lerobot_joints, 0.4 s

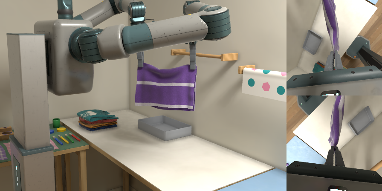R joints 105 47 -86 112 99 -91 -64, 582 -214 466, 15 11 -98, 75 63 19, 6. L joints 118 10 -92 121 108 -87 58, 422 -19 467, 16 10 -98, -76 -62 -19, 5. Torso joints 818. Base. Camera -433 -1321 631, 54 82 -20, 83 -55 1
{"right_j1.pos": 104.7, "right_j2.pos": 46.8, "right_j3.pos": -85.7, "right_j4.pos": 111.7, "right_j5.pos": 99.2, "right_j6.pos": -90.9, "right_j7.pos": -63.8, "right_grip.pos": 5, "left_j1.pos": 118.0, "left_j2.pos": 10.1, "left_j3.pos": -91.9, "left_j4.pos": 121.0, "left_j5.pos": 108.1, "left_j6.pos": -87.5, "left_j7.pos": 57.8, "left_grip.pos": 4, "t1.pos": 818.2, "forward.pos": 0.0, "left.pos": 0.0, "turn_left.pos": 0.0}

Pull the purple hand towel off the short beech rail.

{"right_j1.pos": 100.3, "right_j2.pos": 47.3, "right_j3.pos": -87.0, "right_j4.pos": 111.3, "right_j5.pos": 95.6, "right_j6.pos": -89.7, "right_j7.pos": -76.4, "right_grip.pos": 4, "left_j1.pos": 115.4, "left_j2.pos": 2.9, "left_j3.pos": -94.7, "left_j4.pos": 120.1, "left_j5.pos": 105.9, "left_j6.pos": -82.5, "left_j7.pos": 74.4, "left_grip.pos": 0, "t1.pos": 818.3, "forward.pos": 0.0, "left.pos": 0.0, "turn_left.pos": 0.0}
